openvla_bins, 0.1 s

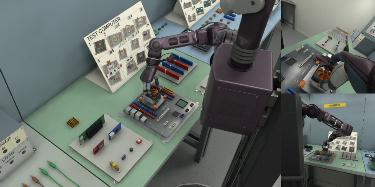R 56 -16 1353, 20 79 59, -59 57 -57, 45, tips 13 10 104, 20 68 105, 5 67 105, -9 35 47, -18 35 43. Base. Camera 1043, 0 -70 -72

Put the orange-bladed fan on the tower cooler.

127 129 129 128 128 128 96 128 128 128 128 128 128 128 128 128 128 128 128 128 128 128 128 128 128
